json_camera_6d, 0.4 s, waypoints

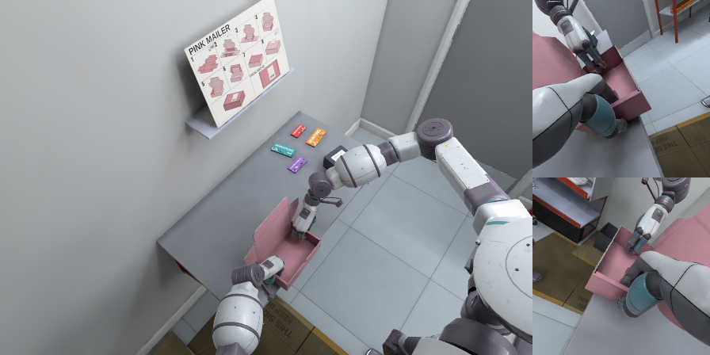R 163 238 1447, 7 56 82, -67 64 -38, 5, tips 22 46 151, 29 70 152, 6 72 152. L 30 406 1363, 4 60 80, -59 66 -47, 4, tips 20 -45 152, 30 -68 152, 6 -70 152. Base. Camera 2212, -5 -59 -81
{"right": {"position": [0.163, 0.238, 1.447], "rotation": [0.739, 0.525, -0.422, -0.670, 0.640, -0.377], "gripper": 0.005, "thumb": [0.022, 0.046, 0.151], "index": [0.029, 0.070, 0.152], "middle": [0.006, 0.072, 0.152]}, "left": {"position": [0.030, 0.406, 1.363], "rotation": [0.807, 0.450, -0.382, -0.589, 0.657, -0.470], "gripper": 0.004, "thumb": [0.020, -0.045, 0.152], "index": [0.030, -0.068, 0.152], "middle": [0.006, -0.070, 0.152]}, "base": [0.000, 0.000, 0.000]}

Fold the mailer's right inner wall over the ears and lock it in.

{"right": {"position": [0.161, 0.239, 1.447], "rotation": [0.739, 0.522, -0.426, -0.670, 0.497, -0.552], "gripper": 0.000, "thumb": [0.025, 0.067, 0.142], "index": [0.029, 0.060, 0.148], "middle": [0.006, 0.069, 0.151]}, "left": {"position": [0.030, 0.411, 1.370], "rotation": [0.806, 0.447, -0.387, -0.589, 0.659, -0.467], "gripper": 0.000, "thumb": [0.024, -0.071, 0.142], "index": [0.029, -0.055, 0.147], "middle": [0.006, -0.064, 0.150]}, "base": [0.000, 0.000, 0.001]}
